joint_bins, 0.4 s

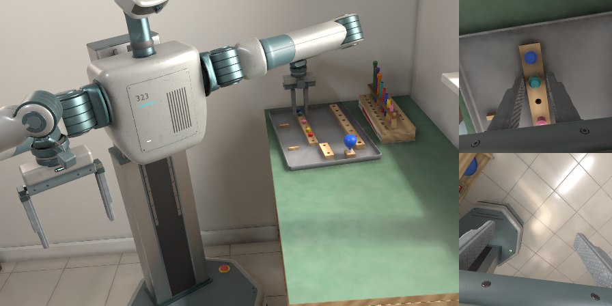R joints 101 68 -77 131 -71 105 -114, 412 -343 288, 0 0 -100, 0 -100 0, 128. L joints 109 73 96 105 91 66 -27, -145 700 35, 0 0 -100, 47 88 0, 36. Torso joints 671. Base. Camera 1252 -414 833, -78 42 -48, 52 84 -12

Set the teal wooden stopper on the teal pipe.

128 128 128 128 128 128 128 255 128 128 128 128 128 128 128 0 128 128 128 128
